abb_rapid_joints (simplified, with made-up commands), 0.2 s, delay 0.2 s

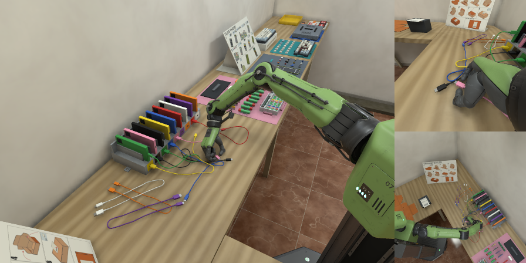R joints -58 96 65 64 90, 303 -506 -3, -23 44 -87, 88 47 1, 13, tips 18 27 106, 17 67 108, 6 44 74, -10 40 66. Torso joints 620. Base. Camera 611 223 789, -22 -75 -63, -95 30 -2
MoveAbsJ [-58.0,96.4,65.3,64.4,89.9], v10, fine, tool0;
g_MoveTo 13.4;
Set_thumb [17.6,26.9,106.2];
Set_index [17.3,66.8,107.8];
Set_middle [6.1,43.8,73.8];
Set_ring [-10.0,40.0,66.2];
Set_torso [619.6];
Set_base [0.0,0.0,0.0];

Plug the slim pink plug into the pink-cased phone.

MoveAbsJ [-58.2,96.2,65.8,63.1,89.5], v30, fine, tool0;
g_MoveTo 10.8;
Set_thumb [17.3,30.9,106.6];
Set_index [17.4,62.6,108.0];
Set_middle [6.1,43.5,73.7];
